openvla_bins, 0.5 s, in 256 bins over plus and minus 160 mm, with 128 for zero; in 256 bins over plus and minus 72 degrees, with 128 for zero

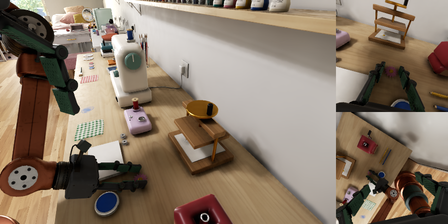R -162 39 182, 2 83 56, -40 52 -76, 138. L -95 191 528, 81 21 55, 39 51 -77, 48. Camera 475, -2 -83 -56

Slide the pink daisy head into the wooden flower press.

128 128 128 128 128 128 255 128 129 128 128 128 128 64
